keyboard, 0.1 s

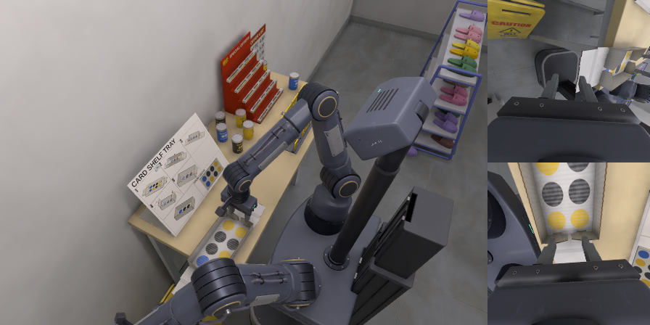R -31 969 533, 0 100 0, -85 0 53, 51. L -218 1015 231, 34 77 54, 41 -64 65, 40. Base. Camera 1851, -1 79 62, 100 2 0

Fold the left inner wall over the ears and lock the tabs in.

L> d1 f12 w2
